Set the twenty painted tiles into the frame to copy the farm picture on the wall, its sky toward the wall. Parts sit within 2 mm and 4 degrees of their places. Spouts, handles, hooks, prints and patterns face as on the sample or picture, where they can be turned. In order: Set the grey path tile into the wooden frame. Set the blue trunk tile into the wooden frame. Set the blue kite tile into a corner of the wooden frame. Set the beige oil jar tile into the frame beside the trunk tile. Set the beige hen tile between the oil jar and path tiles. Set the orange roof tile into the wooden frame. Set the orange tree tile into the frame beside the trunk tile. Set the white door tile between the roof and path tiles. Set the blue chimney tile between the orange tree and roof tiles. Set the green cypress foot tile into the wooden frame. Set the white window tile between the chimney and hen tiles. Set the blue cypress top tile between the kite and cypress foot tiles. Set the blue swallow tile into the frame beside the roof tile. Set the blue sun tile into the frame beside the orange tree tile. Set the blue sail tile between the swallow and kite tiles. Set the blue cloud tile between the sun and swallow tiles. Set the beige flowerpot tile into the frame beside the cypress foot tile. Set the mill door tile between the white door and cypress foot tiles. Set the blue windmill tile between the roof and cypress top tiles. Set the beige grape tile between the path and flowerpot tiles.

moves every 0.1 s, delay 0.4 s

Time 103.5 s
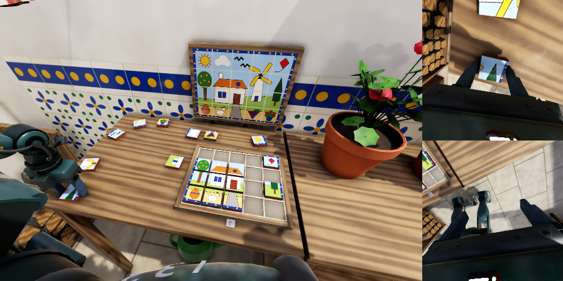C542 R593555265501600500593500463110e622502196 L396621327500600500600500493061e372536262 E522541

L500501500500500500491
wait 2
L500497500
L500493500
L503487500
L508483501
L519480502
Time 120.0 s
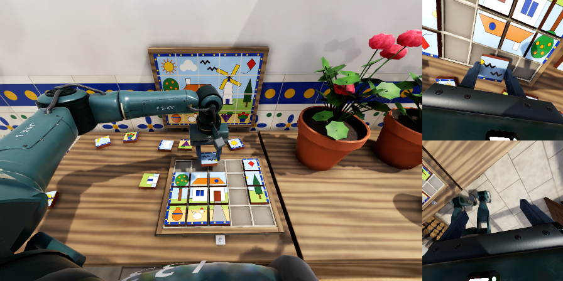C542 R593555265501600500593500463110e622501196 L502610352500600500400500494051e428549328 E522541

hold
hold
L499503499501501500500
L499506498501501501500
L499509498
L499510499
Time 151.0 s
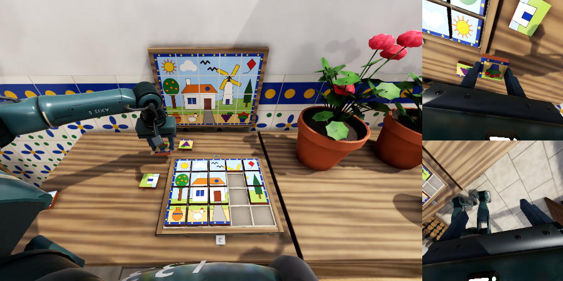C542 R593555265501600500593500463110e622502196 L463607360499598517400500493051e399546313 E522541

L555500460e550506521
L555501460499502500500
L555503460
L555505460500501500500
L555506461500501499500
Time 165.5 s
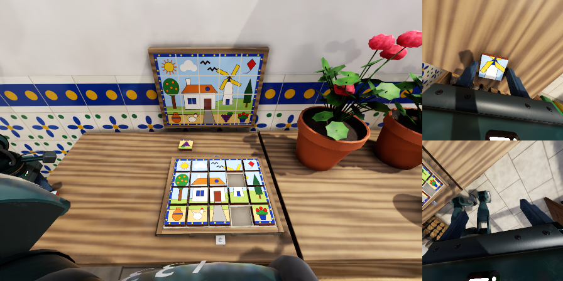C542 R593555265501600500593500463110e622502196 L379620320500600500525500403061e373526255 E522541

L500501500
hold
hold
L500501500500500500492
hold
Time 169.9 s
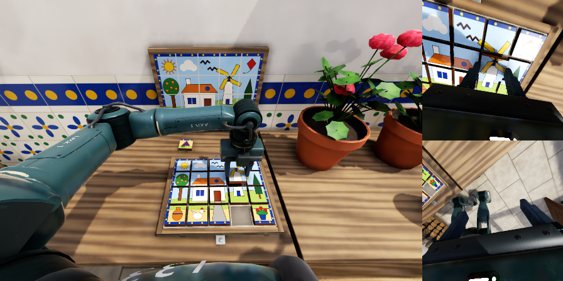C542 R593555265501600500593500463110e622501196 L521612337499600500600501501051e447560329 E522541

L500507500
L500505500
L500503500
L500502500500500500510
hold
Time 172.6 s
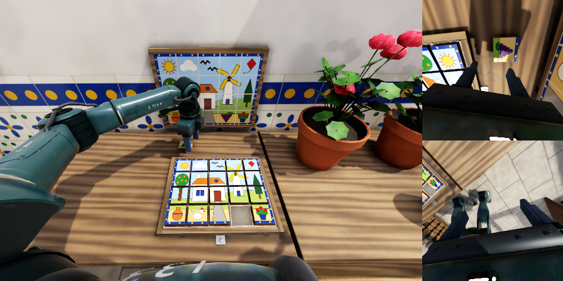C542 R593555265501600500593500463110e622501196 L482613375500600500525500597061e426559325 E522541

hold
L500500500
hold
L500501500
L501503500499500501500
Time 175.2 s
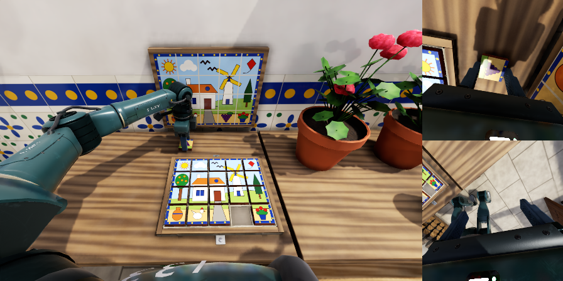C542 R593555265501600500593500463110e622501196 L477620381500600500505500600051e427561325 E522541

L510480483500520500500
L515483475500529500500
L519486470500536500500
L521492467499540500500
L520496466499541500500
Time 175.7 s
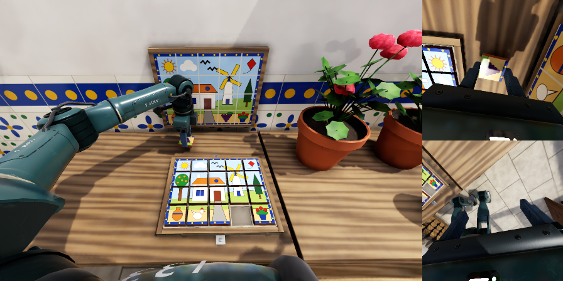C542 R593555265501600500593500463110e622501196 L479613378500600500517500599051e425558325 E522541

L521499465499542500500
L521500465499542500500e502498501
L522500465499541500500
L522500466500541500500
L522500466500541500500
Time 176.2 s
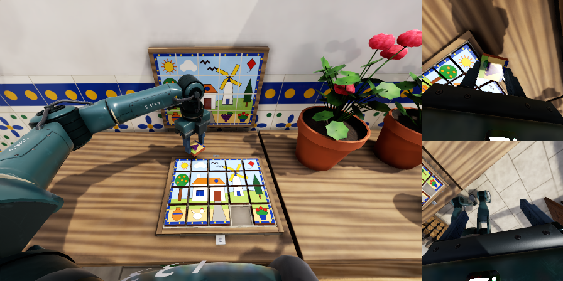C542 R593555265501600500593500463110e622501196 L488608361500600500575500567051e423557325 E522541

L521500466499542500500
L521500466499542500500
L521500465499542500500
L522500466500541500500
L521500466500541500500
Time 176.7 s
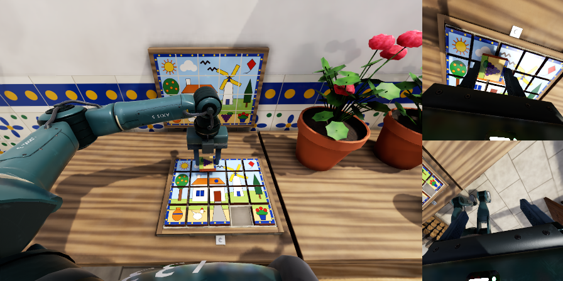C542 R593555265501600500593499463110e622502196 L499608343499600500600501498051e426557326 E522541

L521502466499541500500
L521503465499541500500
L521505466499541500500
L520506467500539500500
L517506473500533500500
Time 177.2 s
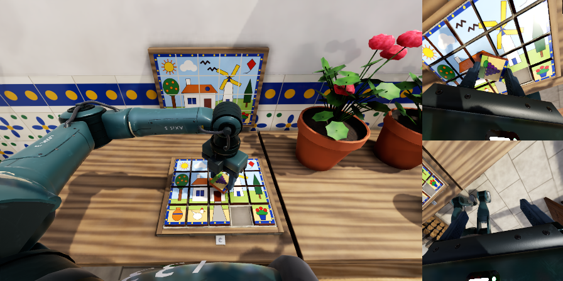C542 R593555265501600500593500463110e622502196 L510608326499600500572501430051e434558328 E522541

L514506478500526500500
L508504487499516499500
L504503493499508499500
hold
L501500499500501500500
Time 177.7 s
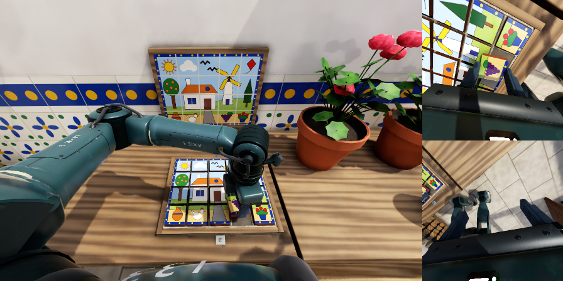C542 R593555265501600500593500463110e622502196 L520611310499600500513501401051e447560329 E522541

hold
hold
L499502501
L499504501501500500500
L499506501
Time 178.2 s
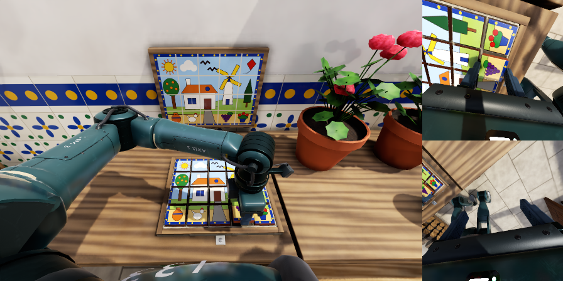C542 R593555265501600500593500463110e622502196 L522612307500600500501500400051e450560329 E522541

L499507500500501500500
L500507501
L500505500
L500503500
L500501500500500500510
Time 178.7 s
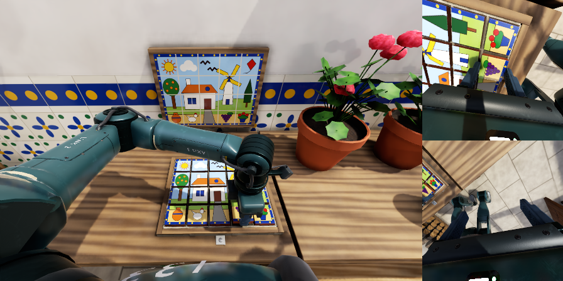C542 R593555265501600500593500463110e622502196 L522614307500600501501501400051e449561329 E522541

hold
L500500500
hold
L500499500
L500493500
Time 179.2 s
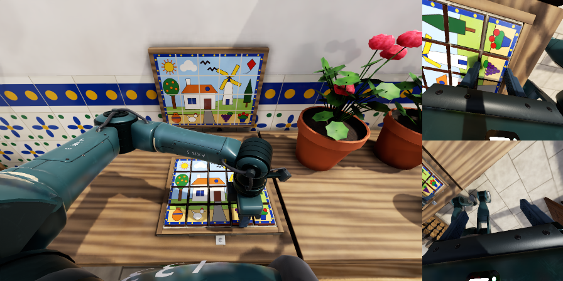C542 R593555265501600500593500463110e622502196 L521616307500600500501500400056e449562328 E522541

L500484500
L498470501500502500500
L494459503500505500500
L485451508500513500500
L475450513500522501500
L463455520500531501500
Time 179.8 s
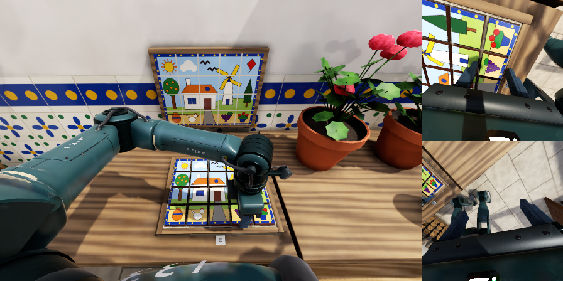C542 R593555265501600500593500463110e622502196 L521613307500600500500500400061e449561329 E522541

L454464524500539501500
L449477526500543500500
L451489525500542500500
L458497522499536501500
L467499518500529501500
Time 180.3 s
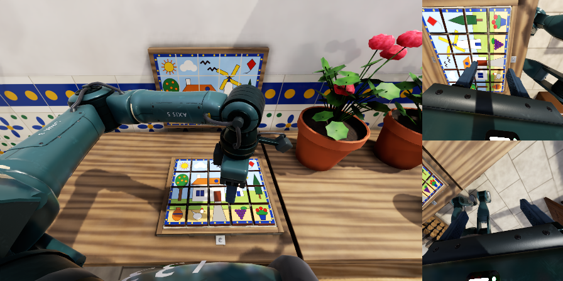C542 R593555265501600500593500463110e622502196 L511590312500600501471500404061e440548331 E522541

L479500511500519501500
L489501505500510501500
hold
L499500501
hold
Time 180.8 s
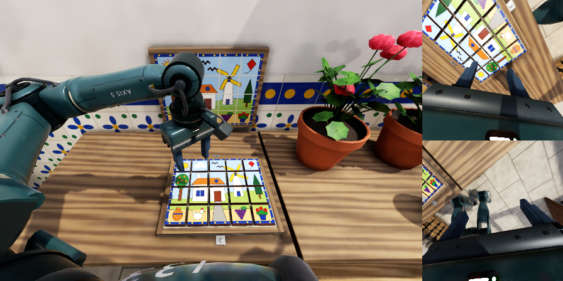C542 R593555265501600500593500463110e622502196 L489583324500600500418500443061e415544323 E522541

hold
hold
hold
hold
hold
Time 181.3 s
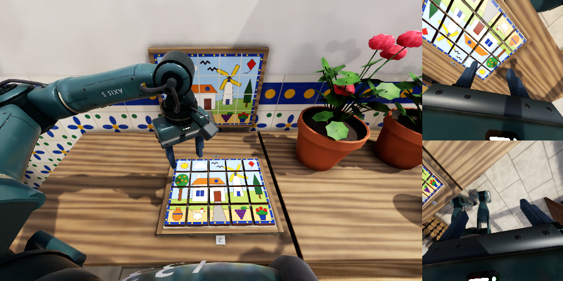C542 R593555265501600500593500463110e622502196 L486583326500600500413500450061e412544322 E522541

hold
hold
hold
hold
hold
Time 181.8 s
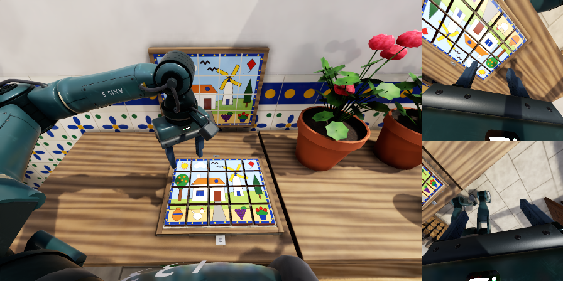C542 R593555265501600500593500463110e622502196 L486583326500600500413500450061e413544322 E522541

done
